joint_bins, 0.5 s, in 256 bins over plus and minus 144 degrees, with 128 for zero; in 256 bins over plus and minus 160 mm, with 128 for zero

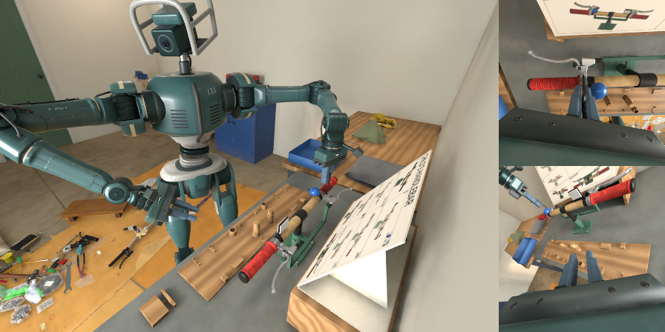R joints 111 61 -147 127 -127 -7 48, 380 -113 199, 30 82 -50, 74 -52 -42, 17. L joints 96 67 -100 103 -90 84 43, 443 350 217, 1 1 -100, 12 -99 -1, 4. Torso joints 494. Base. Camera 915 -209 656, -77 41 -49, 47 88 0

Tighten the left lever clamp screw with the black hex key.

128 128 128 128 128 128 128 40 126 128 130 125 128 129 69 1 128 128 128 128
